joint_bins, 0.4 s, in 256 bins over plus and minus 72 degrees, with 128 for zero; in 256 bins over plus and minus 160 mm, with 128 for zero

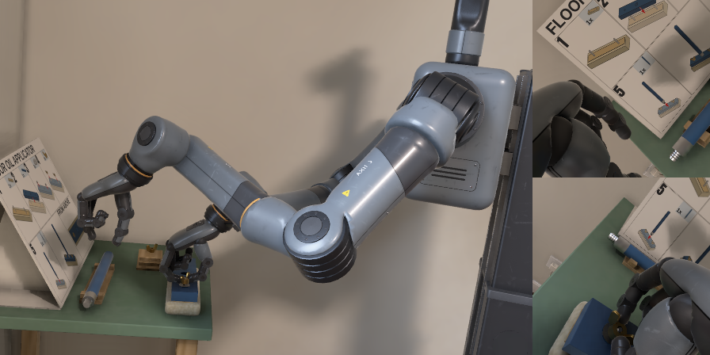R joints 34 12 -64 89 5 -68 57, 523 107 55, -1 0 -100, 94 33 0, 4, tips 17 30 108, 25 57 109, 6 44 69, -13 41 60. L joints 24 38 -24 102 24 -76 38, 634 247 169, -1 -1 -100, -100 -7 1, 22, tips 17 -20 123, 26 -73 124, 6 -44 75, -13 -40 67. Torso joints 729. Base. Camera 93 1247 527, 23 -95 -19, -96 -26 11

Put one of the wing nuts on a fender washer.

128 128 128 127 128 129 128 16 127 124 129 128 131 129 128 128 128 128 128 128 128 128 128 128 128 128 128 58 128 128 128 128 128 128 128 128 128 128 128 128 128 128 128 128
